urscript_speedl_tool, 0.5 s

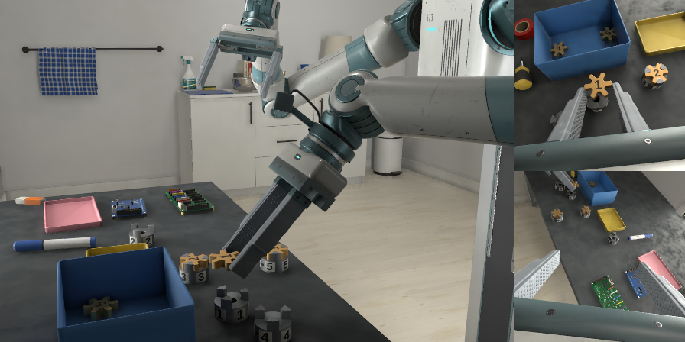R -53 83 1111, -26 66 -71, -97 -13 22, 128. L -27 270 634, -63 75 -17, -26 0 97, 43. Camera 345, 0 23 97, 100 0 0

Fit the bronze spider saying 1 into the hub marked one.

speedl(in_tool([0.001, 0.000, 0.001, 0.00, 0.00, 0.00]), a=5) # right
rq_move(0) # right
speedl(in_tool([-0.021, -0.010, 0.019, 0.00, 0.00, 0.01]), a=5) # left
rq_move(181) # left
